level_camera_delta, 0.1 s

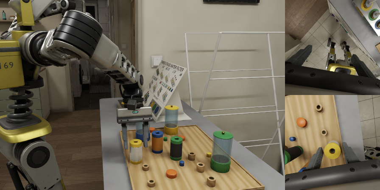R -22 343 679, 5 96 -26, -98 0 -22, 54. L -379 53 1236, 0 100 0, 71 0 -70, 110. Base. Camera 414, 0 25 97, 100 0 0

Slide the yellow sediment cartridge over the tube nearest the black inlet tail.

R500509500500500500500 L500500500
